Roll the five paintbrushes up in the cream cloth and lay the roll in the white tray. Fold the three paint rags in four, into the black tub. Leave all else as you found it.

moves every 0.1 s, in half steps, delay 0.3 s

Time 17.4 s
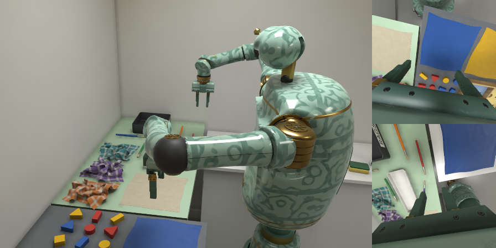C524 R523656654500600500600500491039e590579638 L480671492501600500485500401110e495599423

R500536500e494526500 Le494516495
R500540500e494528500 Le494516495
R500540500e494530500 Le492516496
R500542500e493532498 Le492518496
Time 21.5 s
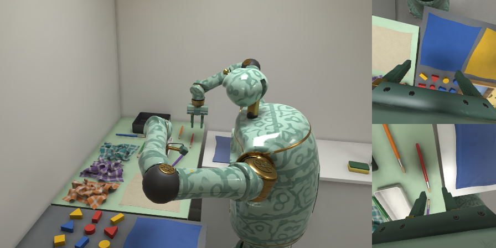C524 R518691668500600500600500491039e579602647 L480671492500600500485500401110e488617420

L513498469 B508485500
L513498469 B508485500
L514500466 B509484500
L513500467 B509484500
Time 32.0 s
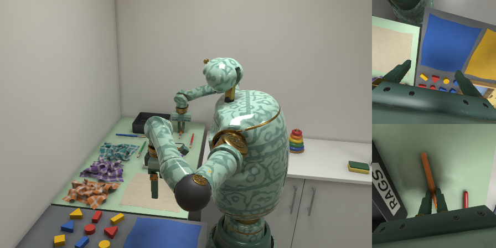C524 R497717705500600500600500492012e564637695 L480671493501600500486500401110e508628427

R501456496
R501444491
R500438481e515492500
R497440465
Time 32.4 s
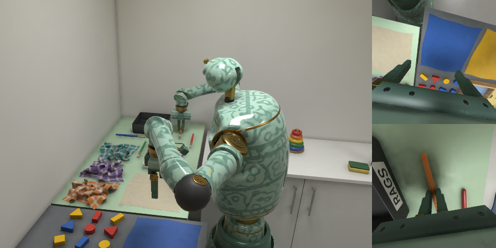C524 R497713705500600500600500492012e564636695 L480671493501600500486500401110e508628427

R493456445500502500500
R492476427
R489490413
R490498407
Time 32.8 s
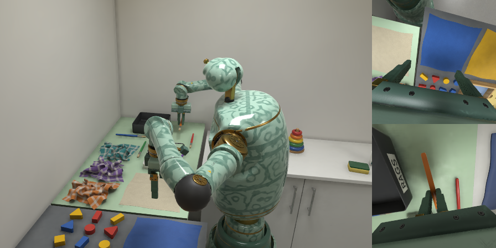C524 R497701699500600501600500492012e567634695 L480671493501600500485500401110e508628427

R491500404
R491500404498502501500
R491500404e459524504
R489500405e448520502
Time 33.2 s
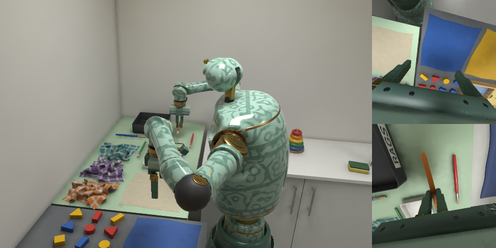C524 R494699681500600501600500491012e565635695 L480671493501600500486500401110e508628427

R489498405e439506500
R489498405
R489498405
R491500404500502500500
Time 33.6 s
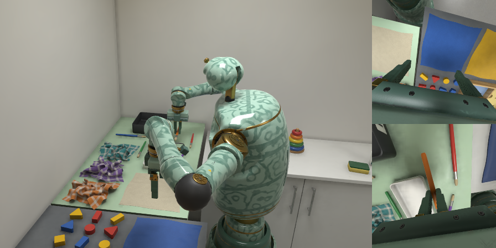C524 R492700659500600500599500489012e553640695 L480671493501600500486500401110e508628427

R491500404
R490498402e408512474
R489498405e408508468
R490498407498500501500e408510460
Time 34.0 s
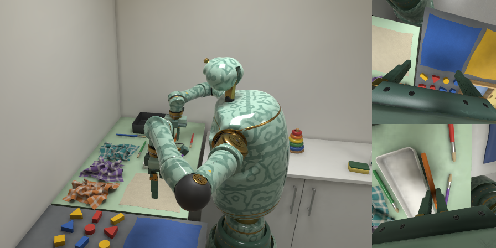C524 R490700638500600501599500488012e536643693 L480671493500600500486500401110e508628427

R491500404
R491500404498502501500
R489498405
R490498407
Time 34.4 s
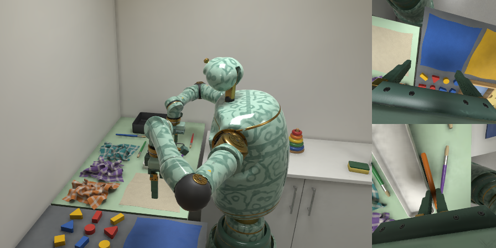C524 R488700618500600501599500488012e516646684 L480671493501600500486500401110e508628427

R491500406
R491500404
R491500404498502501500
R489498405
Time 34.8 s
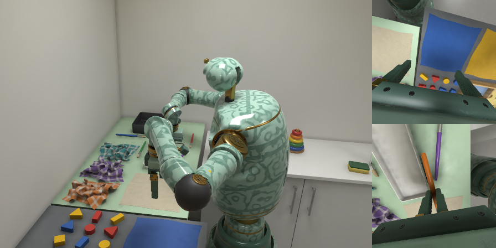C524 R485700601500600500599500487012e503648673 L480671493500600500485500401110e508628427

R489498405
R490500407
R490502409
R491508413498502501500
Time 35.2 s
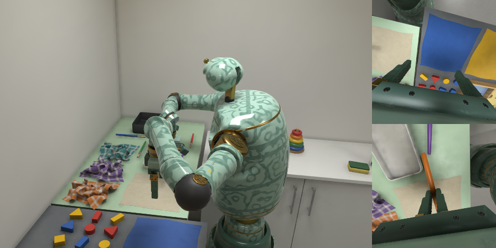C524 R483700581500600500599500486012e489651655 L480671493501600500486500401110e508628427

R491524425
R492542442
R495552464
R498554480
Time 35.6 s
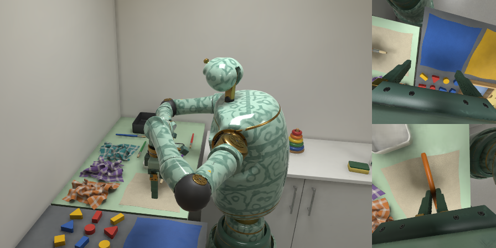C524 R481701562500600500599500485012e482652636 L480671493501600500486500401110e508628427

R500546492
R499534496
R499518498
hold
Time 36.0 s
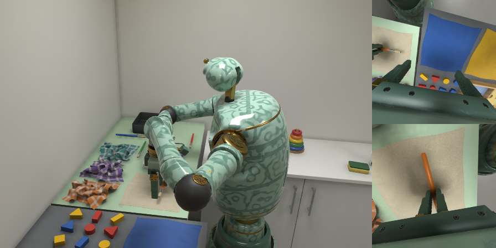C524 R480713555500600500599500485012e482660627 L480671493501600500485500401110e508628427

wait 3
R501500502
R501502502
R500504500
R500506500
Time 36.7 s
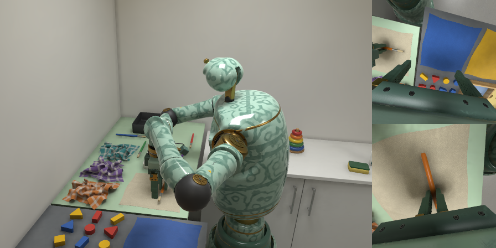C524 R480715555500600499599500486012e483662627 L480671493501600500486500401110e508628427

R502506499
R502506499
R502506499
R500506500
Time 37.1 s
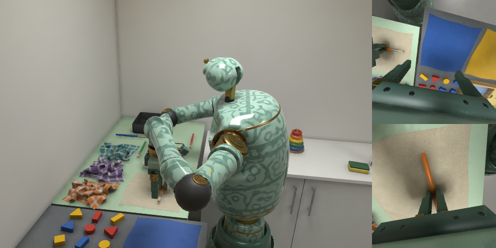C524 R480716555500600499599500486012e483662627 L480671493501600500486500401110e508628427

R501506502
R501506502
R502506499
hold
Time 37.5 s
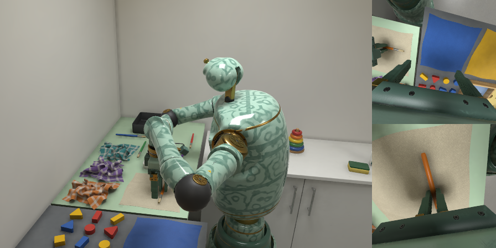C524 R480718555500600499599500485012e483663626 L480671493501600500486500401110e508628427

R502498499
R501498502
hold
hold
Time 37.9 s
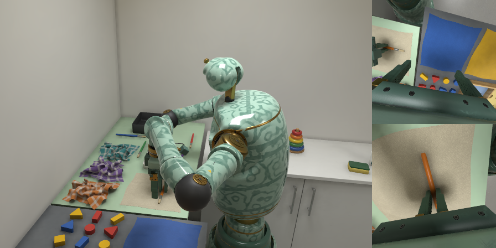C524 R480718555499600499599500485012e483663627 L480671493501600500485500401110e508628427

hold
hold
R502500499500500500510
R502500499500500500508
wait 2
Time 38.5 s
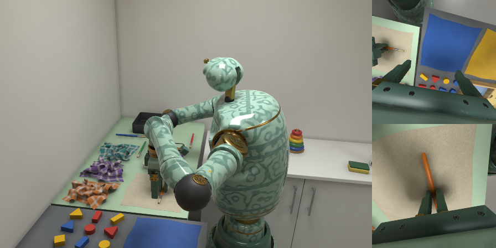C524 R480718555500600499599500485012e483663627 L480671493501600500485500401110e508628427

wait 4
R500486500
R500472500
R501454502
R501444504
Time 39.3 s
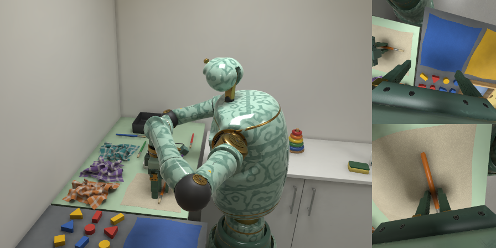C524 R480718555500600499599500485020e483663627 L480671493501600500485500401110e508628427

R504438513
R509440529
R515460554
R519480574502498499503
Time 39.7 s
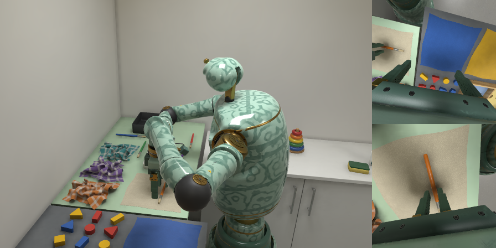C524 R480710555499600499599500486020e482658627 L480671493501600500485500401110e508628427

R523494585
R524498591
R527500592
R527500592
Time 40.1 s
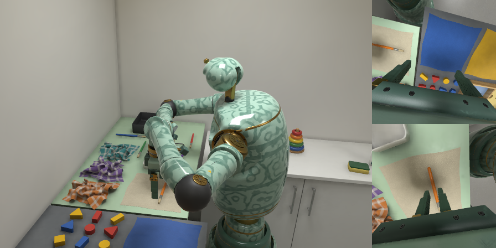C524 R483701567499600500599501486023e484653641 L480671493501600500485500401110e508628426

R525500593
R526500595502498499504
R525502593
R527502592
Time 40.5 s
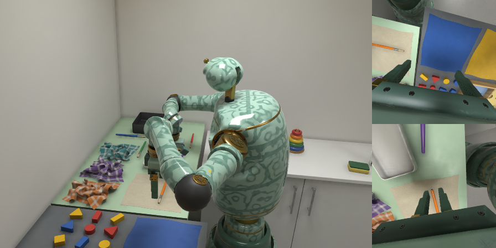C524 R488701584499600499599501486023e490652656 L480671493501600500485500401110e508628426

R527502592
R526500595499498498500
R518500576
R510500539501500497503
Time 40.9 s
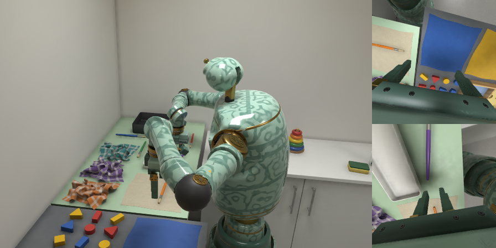C524 R493701603499600500599501487027e504650674 L480671493501600500485500401110e508628426

hold
R500500500
hold
hold
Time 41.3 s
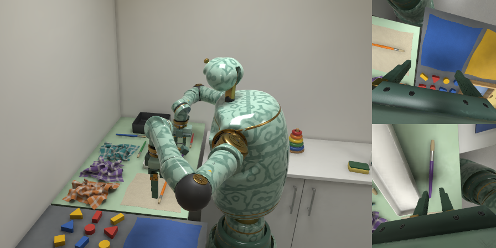C524 R497701618500600499599500488030e520648686 L481671493500600500486500401110e508628426

hold
hold
R500500500500500500506
R500504500
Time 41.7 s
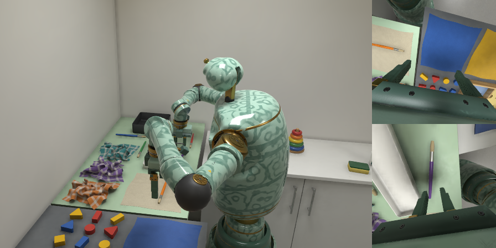C524 R497701618501600500599499488030e520648686 L480671493501600500485500401110e508628427

R500506500
R500506500
R500506500
R502506499
R502506499
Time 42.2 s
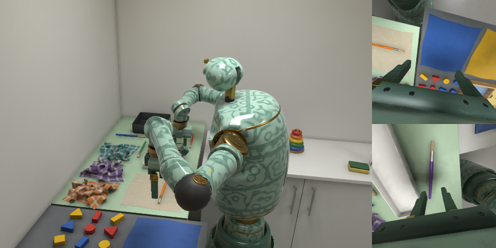C524 R496702618501600500599499488036e520648686 L480671493501600500485500401110e508628427

R502506499
R500508500
R500508500
hold
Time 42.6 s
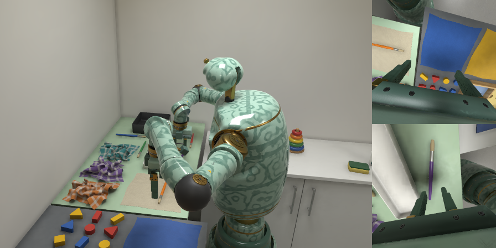C524 R497703618501600500599499488036e520649686 L480671493501600500485500401110e508628427

hold
R502496499
hold
R500498500
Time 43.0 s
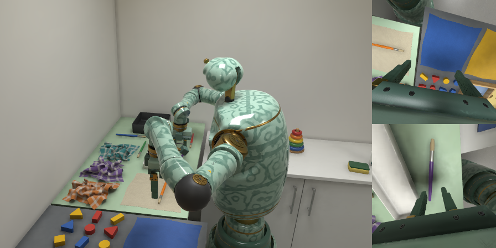C524 R496705618501600500599499488036e520650686 L480671493501600500485500401110e508628427

hold
hold
R501502504501504502500
R502506508501508502500
R502508514500514500500
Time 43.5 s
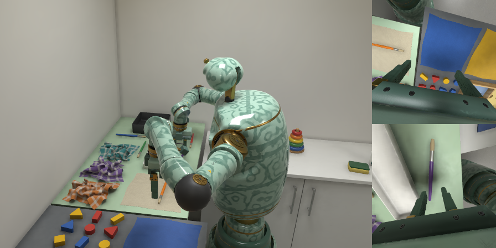C524 R496704618501600500599499488036e520649686 L480671493501600500486500401110e508628427

R503512516500518500500
R502516520500524500500
R503522522500526500500
R503526522500524500500
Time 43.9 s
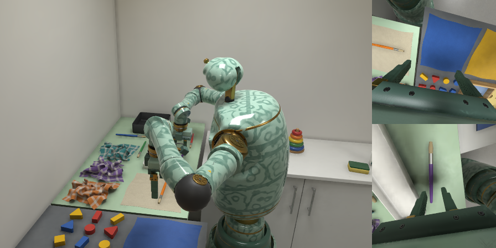C524 R497706620500600500598500480036e522650687 L480671493501600500485500401110e508628427

R504528520501520502500
R502526514501512502500
R503524510
R502520506
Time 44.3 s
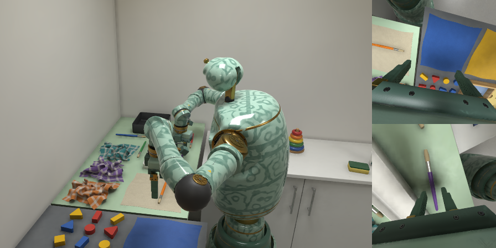C524 R497711624500600500593500464036e528652689 L480671493501600500485500401110e508628427

R501514504
R500506500
R500502500
hold
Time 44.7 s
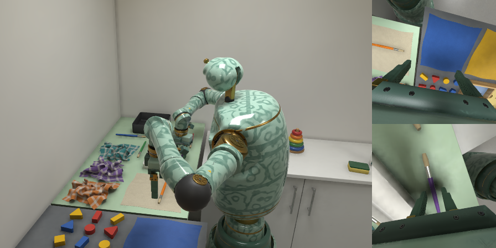C524 R497716626500600500592501461036e531654689 L480671493501600500486500401110e508628427

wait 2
R502502499
R500504500
R500506500
R500506500
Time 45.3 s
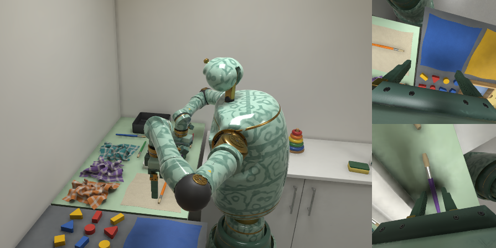C524 R497717626499600500592501461036e531654689 L480671493501600500486500401110e508628427

R502506499
R502506499
R502506499
R500506500
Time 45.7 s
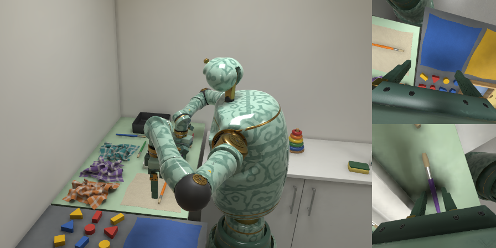C524 R497718626499600500592501461036e531654689 L480671493501600500485500401110e508628427

R500500500
hold
hold
hold
hold
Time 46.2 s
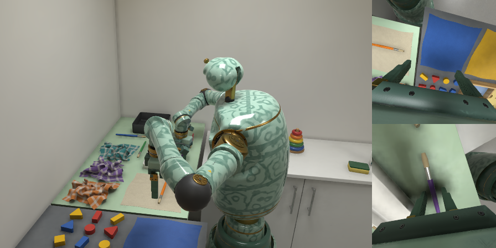C524 R497718626500600500592500461036e531655689 L480671493501600500485500401110e508628427

hold
R500498500
hold
hold
R502498499
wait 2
R500498500500500500495
hold
R500500500500500500495
hold
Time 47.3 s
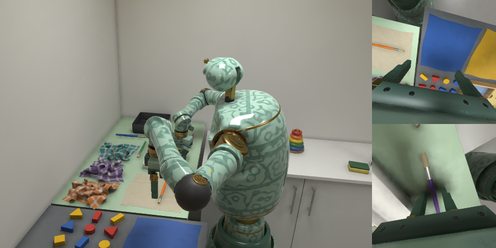C524 R497718626499600500592501461034e531655689 L480671493501600500486500401110e508628427

R502500499500500500495
hold
R500498500500500500495
hold
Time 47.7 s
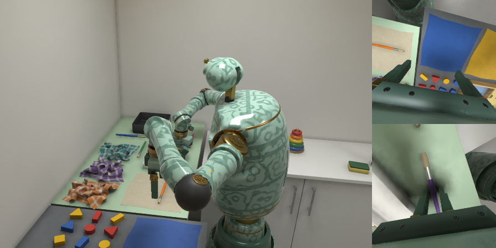C524 R497718626499600500592501461026e531655689 L480671493501600500485500401110e508628427

R500500500500500500495
hold
R502500499500500500496
hold
